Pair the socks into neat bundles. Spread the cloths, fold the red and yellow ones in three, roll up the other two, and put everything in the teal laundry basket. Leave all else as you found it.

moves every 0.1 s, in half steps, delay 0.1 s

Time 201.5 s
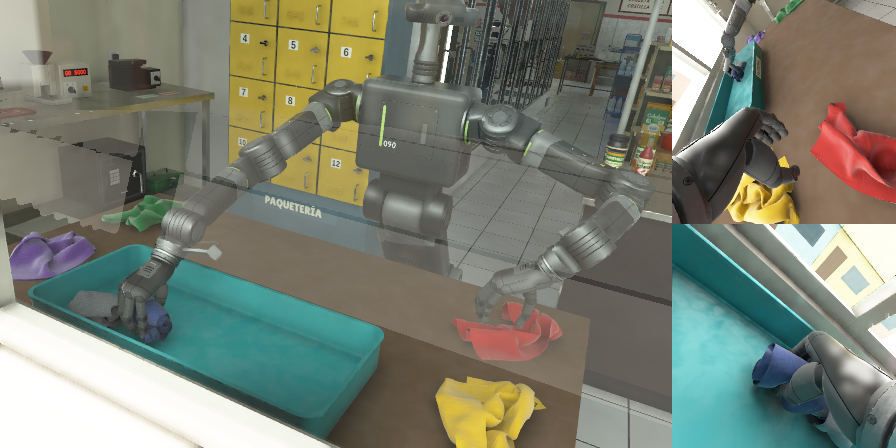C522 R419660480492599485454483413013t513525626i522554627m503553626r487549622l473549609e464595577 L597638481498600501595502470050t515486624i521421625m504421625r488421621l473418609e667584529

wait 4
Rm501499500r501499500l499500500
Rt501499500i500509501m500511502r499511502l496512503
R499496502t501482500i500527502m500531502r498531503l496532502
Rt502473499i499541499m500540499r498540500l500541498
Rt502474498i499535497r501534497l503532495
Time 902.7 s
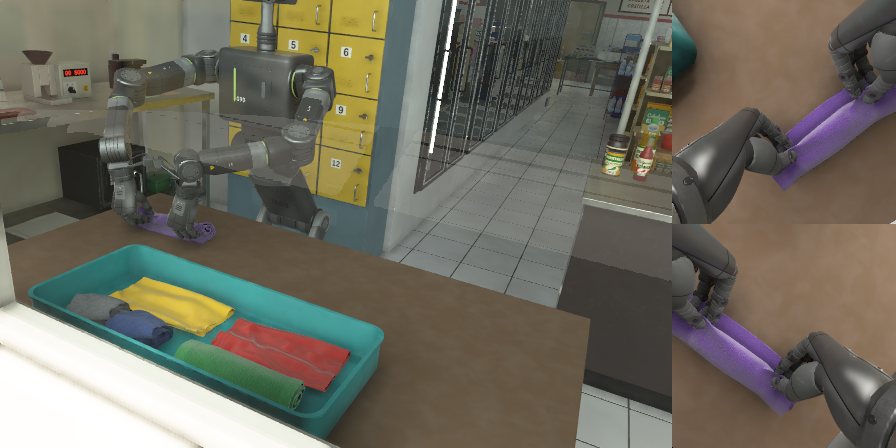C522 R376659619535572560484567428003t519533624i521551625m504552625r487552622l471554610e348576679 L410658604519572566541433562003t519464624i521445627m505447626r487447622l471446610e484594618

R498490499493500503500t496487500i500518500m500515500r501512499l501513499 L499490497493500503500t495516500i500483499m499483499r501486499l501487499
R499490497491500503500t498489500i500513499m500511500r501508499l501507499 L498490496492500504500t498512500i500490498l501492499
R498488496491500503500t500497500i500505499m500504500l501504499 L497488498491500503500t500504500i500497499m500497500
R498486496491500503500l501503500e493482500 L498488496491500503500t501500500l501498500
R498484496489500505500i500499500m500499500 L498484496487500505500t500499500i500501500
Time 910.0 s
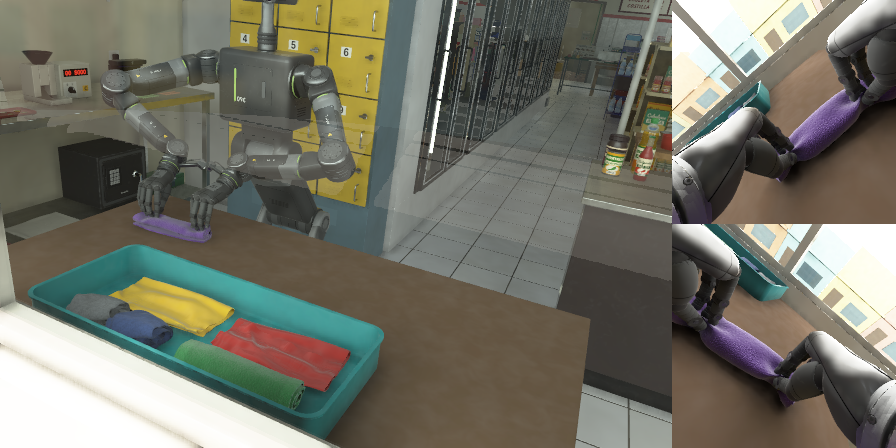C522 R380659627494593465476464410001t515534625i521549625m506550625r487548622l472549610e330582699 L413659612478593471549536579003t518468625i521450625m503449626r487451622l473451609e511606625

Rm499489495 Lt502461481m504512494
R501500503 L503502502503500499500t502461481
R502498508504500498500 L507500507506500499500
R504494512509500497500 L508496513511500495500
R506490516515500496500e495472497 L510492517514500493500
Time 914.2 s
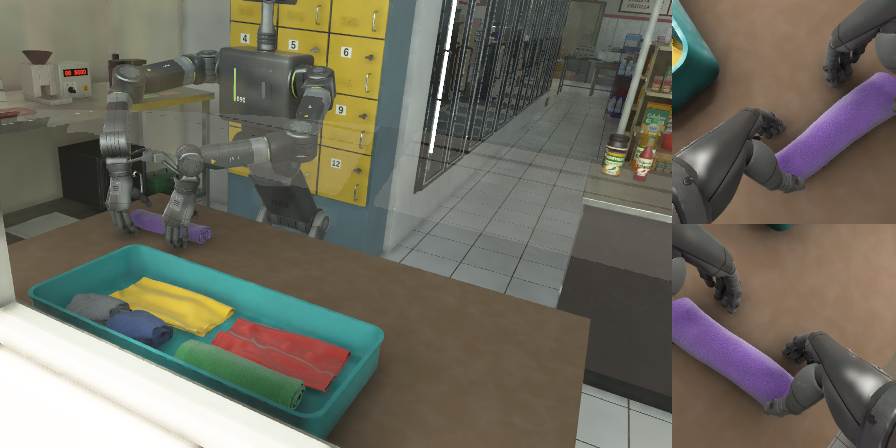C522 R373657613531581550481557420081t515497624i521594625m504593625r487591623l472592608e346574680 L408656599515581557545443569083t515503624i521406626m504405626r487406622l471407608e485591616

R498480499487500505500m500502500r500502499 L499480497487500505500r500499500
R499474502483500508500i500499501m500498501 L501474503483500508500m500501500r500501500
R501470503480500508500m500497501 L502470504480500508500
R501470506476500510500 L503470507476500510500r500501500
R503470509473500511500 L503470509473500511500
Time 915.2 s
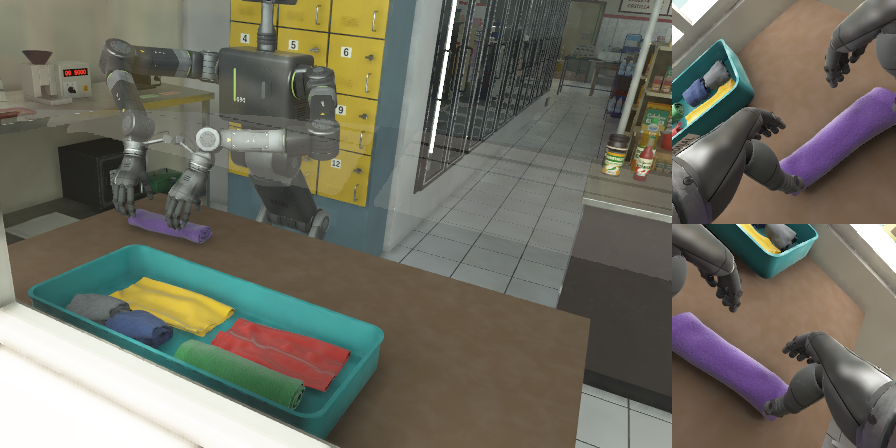C522 R374647614515598515474519405083t515497624i521596626m504596625r487597621l473593608e336556689 L409646600500598521551481584083t515502624i521404626m504404625r488403621l473407608e501587615

R509496526473500511500 L511496527473500511500
R509496523476500510500 L509496523476500510500
R507500519480500508500 L508498520482500509500
R507498512487500505500 L504500515488500507500
R504500508493500503500 L503500509493500503500
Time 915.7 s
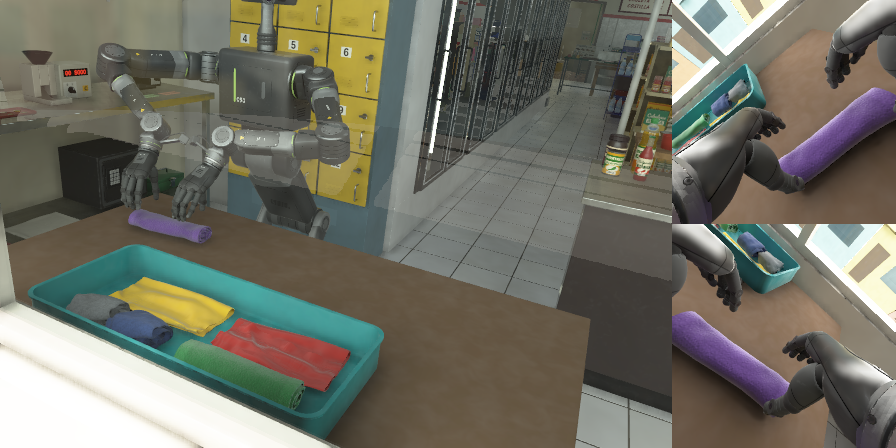C522 R376646619506600493474494404083t515497624i521595626m504596625r487597621l473593608e330562696 L411645605490599499551506586083t515502624i521404626m504404625r488403621l473407608e508591617

R501500506
L501498503
R501498503 L501498503
hold
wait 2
R500504500 L502504501
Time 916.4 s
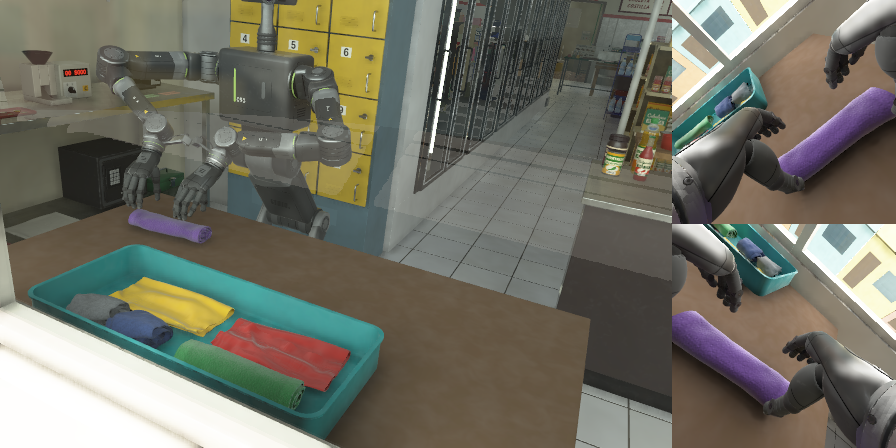C522 R377646620505599490474491404083t515497624i521595626m504596625r487597621l473593608e329563696 L411645606488599496551509585083t515502624i521404626m504404625r488403621l473407608e508592617

R500512500501500498500e502500497 L502512501501500498500
R500520500 L502522501504502498500
R500526500504500498500 L499528502504502498500
R502530501 L501532503504500498500
R500530500504500498500 L501530503504500498500e492506502
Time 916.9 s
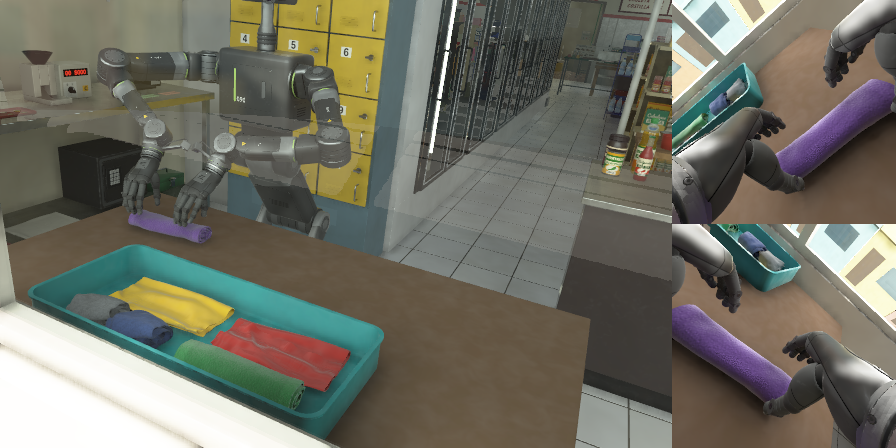C522 R376651620506599492474494404083t515497624i521595626m504596625r487597621l473593608e330565695 L412651606490599499552506585083t515502624i521404626m504404625r488403621l473407608e508593618

R500528500 L501530503
R499528502 L499528502
R501528503 L501528503501500498500
R502522501501500498500 L502522501
R502516501 L502516501
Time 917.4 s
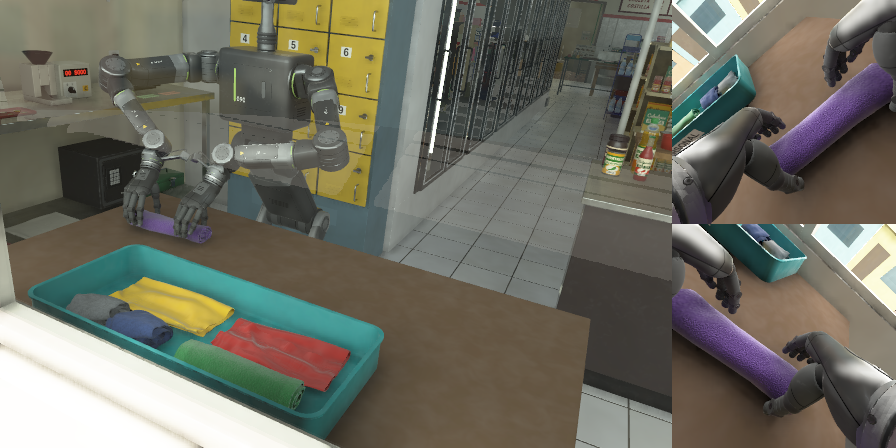C522 R376659620507600493474495404083t515497624i521595626m504596625r487597621l473593608e331570694 L412659606492600501552504585083t515502624i521404626m504404625r488403621l473407608e507596619

R499510502 L500510500
R499506502 L501506503
hold
L501498503
hold
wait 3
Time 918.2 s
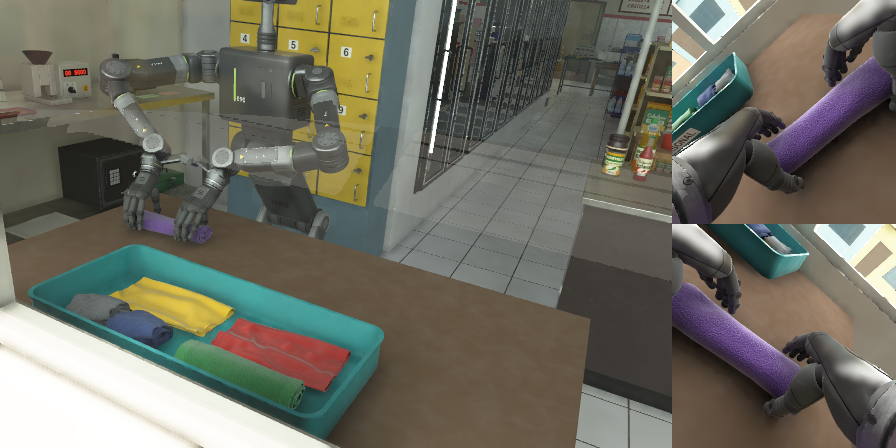C522 R376661620508600494474496404083t515497624i521595626m504596625r487597621l473593608e331572694 L412661606492600501552504585083t515502624i521404626m504404625r488403621l473407608e506597620

L501496503
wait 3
Rt500505500i500496500m500495500r500494500l499493502 Lt500493500i500504499m500506500r500506500l499507502
Rt500511500i500490500m500489500r500488500l499488502 Lt500488500i500510499m500512500r500512500l499512502
Rt500511500i500489500m500488500r500487500l500488501 Lt500487500i500511500m500512500r500513500l500512501
Rt500511500i500490500m500488500r500488500l500493499 Lt500488500i500513500m500512500r500512500l500507499
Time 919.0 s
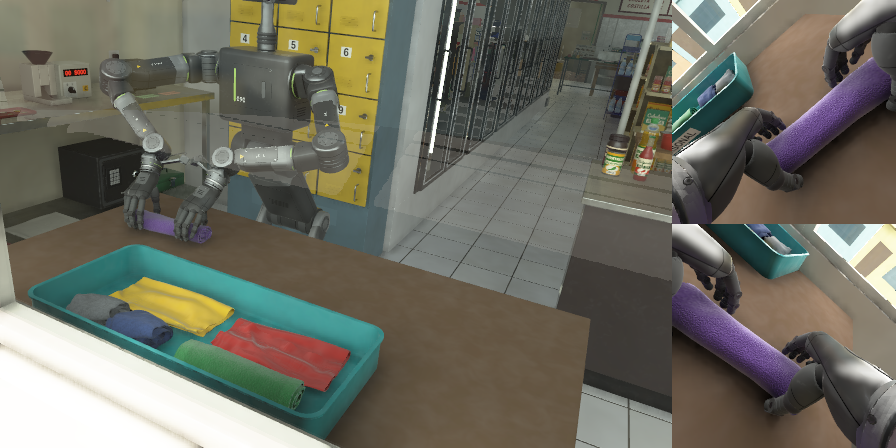C522 R376661620508600494474496404073t515503625i521591626m504591626r488591621l472586610e331572694 L412661606492600501552504585072t515496624i521409625m504410625r488409621l473414610e506597619

Rt500511500i500489500m500488500r500488500l500499499 Lt500489500i500513500m500512500r500512500l500501499
Rt500510500i500489500m500493500r500495500l500497500 Lt500495500i500503500m500501500r500504500
Rt500508500i500495500m500495500r500495500l500497500 Lt501481497i499509499m500504499r500504500l500502500
Rt500503500i500496500m500497500 Lt503468491i499516497m500508498r500504500l500505500
Rt500504499i500495499r500495500l500497500 Lt503466489i499520496m500512498r500505500l500505500
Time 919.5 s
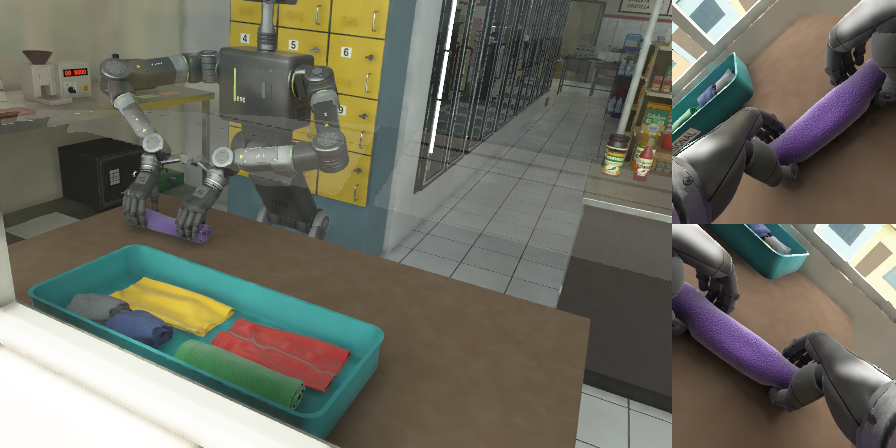C522 R376661620508600494474496404042t515518625i521575626m504576626r488576621l473577609e331572694 L412661606492600501552504585042t515480624i521423625m504422625r488423621l473421609e506597619

Rt501517496i500488497m500494498r500493500l500493500 Lt502480493i500514497m500510499r500507500l500507500
Rt502525493i500484496m500492497r500493500l500493500 L499498502t501493499i500510499r500507500l500508500
Rt501516496i500490498m500494498r500495500l500494500 Lt500499500i500506499m500504500r500507500l500507500
Rt500504500i500495500m500497501r500495500l500496500 Lt499501501i500505499r500506500l500505500
Rt499499501i500497500m500499501l500497500 Lt499502501i500504499m500503500l500504500
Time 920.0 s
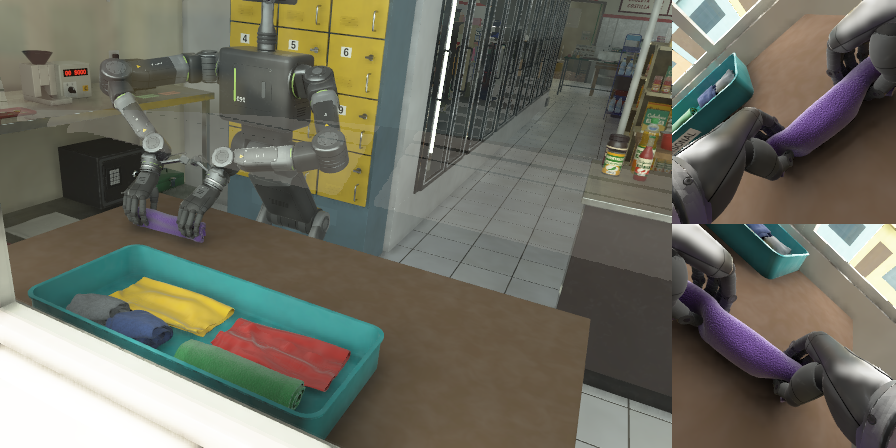C522 R376661620508600494474496404018t517533621i521565624m504568623r488568622l472569609e331572694 L411661606492600501552504585015t517463621i521433625m504432624r488433622l472432609e506597619

Rt499498501i500497500r500496500l500497500 Lt499503501i500502500m500502500r500503500
Rm500498500r500496500l500497500 Lt499504501
Rt499499500i500498500m500499500 Lt499503501i500501500m500500501
Rt499499500l500498500 Lt499503501
Rr500498500 Li500500501
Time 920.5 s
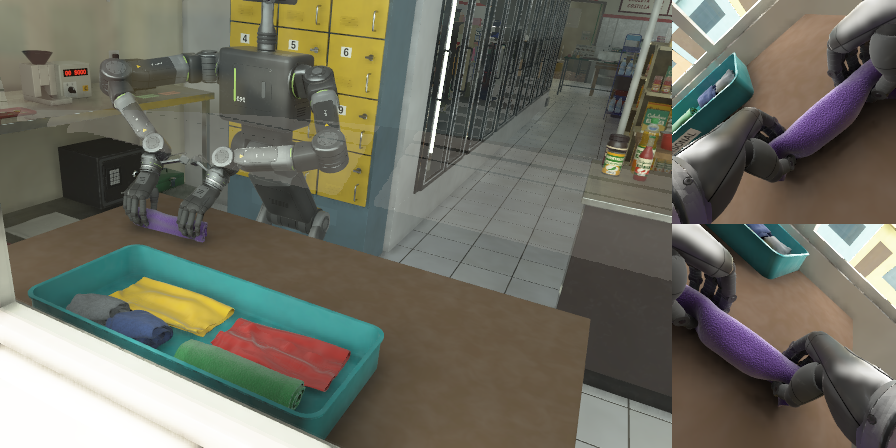C522 R376661620508600494474496404024t516527623i521565625m504567625r487563622l472564609e331572694 L411661606492600501552504585022t516470623i521434625m504434625r488437622l472436609e506597619

Rt499500500i500499500 Lr500501500
Rt499500500 Ll500501500
Lm500501500r500502500
R502494501t499500501 L502496501
R502488501499500502500 L502490501
R500482500e499482497 L500482500499500502500
R498476499498502503500r500498499l500499500 L498476499498500503500
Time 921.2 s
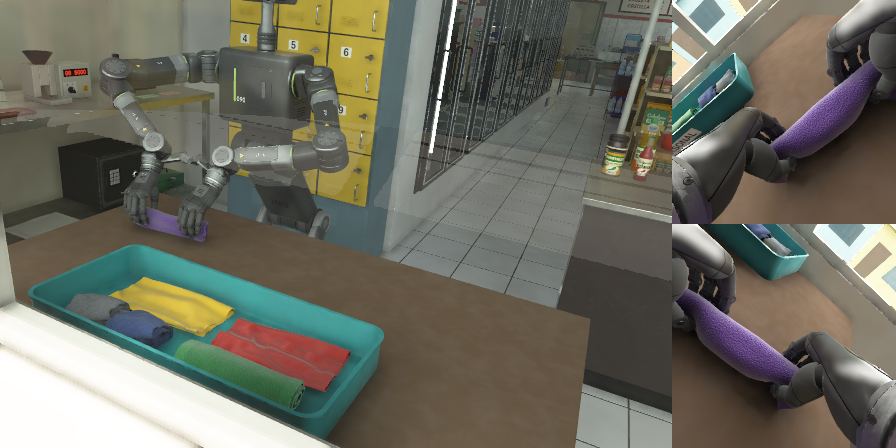C522 R377660620507600494474496404027t515524625i521565625m504567625r487562622l472563609e331572694 L412660606492600501552504585024t516472624i521433626m504434625r488439622l472437609e506597619

R500472500496502502500m500499500 L499472497496500502500
R500472500496500502500t500502499 L499472497496500502500
R498472499i500498500r500499500l500499500 L498470499496500502500
R498470499496500502500 L498470499496500502500e502484494
R500472500 L498472499496500502500
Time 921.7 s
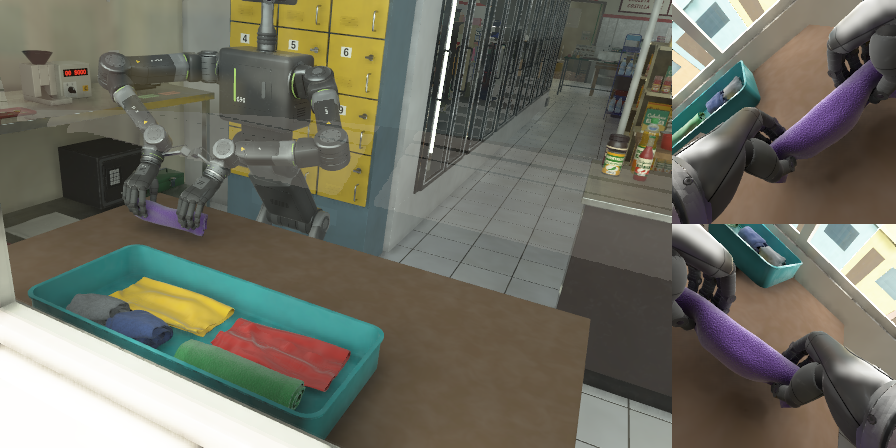C522 R376654619505599491473493404025t515525624i521565625m504566625r487560621l472561609e331568694 L411653605489599498552507585024t516472624i521433626m504434625r488439622l472437609e507595619

R500476500497500501500 L500478500
R500480500497500501500 L500480500497500501500
R500484500 L500484500497500501500
R499490502499500502500 L500490500
R499494502
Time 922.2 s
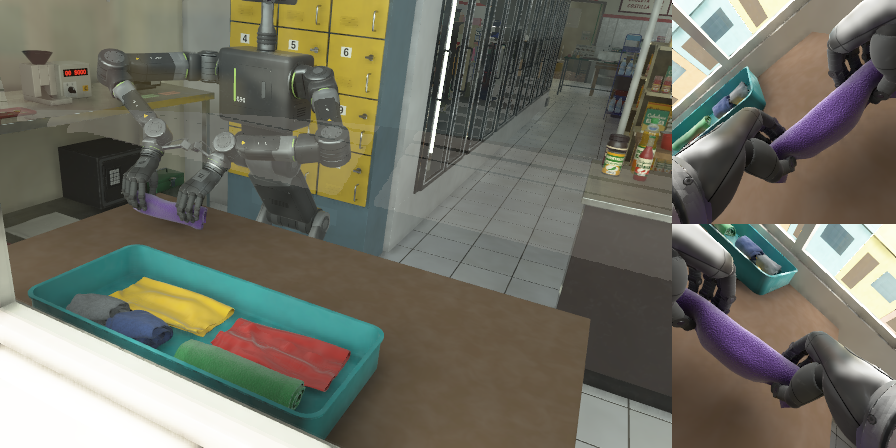C522 R376649618504599489473490404025t515525624i521564626m504566625r487560622l472561609e330565696 L411648605488599496552510585024t516472624i521433626m504434625r488439622l472437609e508593618

hold
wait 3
R497490498 L495490497497500501500
R493480493497502501500 L491480489496500502500
R486468485494502501500e499480502 L483468482496502502500
R481462482493502503500e498474503 L478460475496504502500
